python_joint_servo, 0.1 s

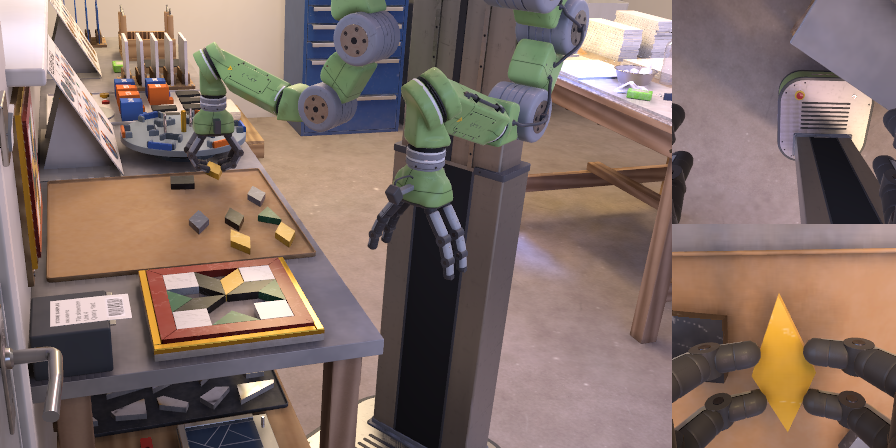R joints 81 -25 42 87 133 131 -98, 133 -511 40, 0 0 -100, -86 51 0, 24, tips 18 -21 130, 18 19 131, -18 20 131, -18 -19 132. L joints 2 -57 76 91 124 143 -148, 329 204 138, 0 0 -100, 0 -100 0, 126, tips 18 74 147, 18 -74 147, -18 -74 147, -18 74 147. Torso joints 818. Base. Camera 1304 841 682, -71 -59 -40, -65 76 5
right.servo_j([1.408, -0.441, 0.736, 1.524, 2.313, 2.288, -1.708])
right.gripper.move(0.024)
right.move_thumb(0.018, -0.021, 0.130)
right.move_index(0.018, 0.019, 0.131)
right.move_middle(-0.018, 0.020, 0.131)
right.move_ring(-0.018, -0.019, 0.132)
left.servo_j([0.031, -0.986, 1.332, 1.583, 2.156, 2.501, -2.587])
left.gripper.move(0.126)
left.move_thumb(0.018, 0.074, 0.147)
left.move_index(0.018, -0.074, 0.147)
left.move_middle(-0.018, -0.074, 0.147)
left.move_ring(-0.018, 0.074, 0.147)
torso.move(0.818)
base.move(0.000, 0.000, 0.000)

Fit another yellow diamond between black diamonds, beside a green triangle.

right.servo_j([1.343, -0.507, 0.784, 1.574, 2.273, 2.346, -1.734])
right.gripper.move(0.010)
right.move_thumb(0.019, -0.015, 0.127)
right.move_index(0.018, 0.007, 0.125)
right.move_middle(-0.018, 0.008, 0.125)
right.move_ring(-0.018, -0.006, 0.125)
left.servo_j([0.032, -0.986, 1.332, 1.583, 2.157, 2.501, -2.588])
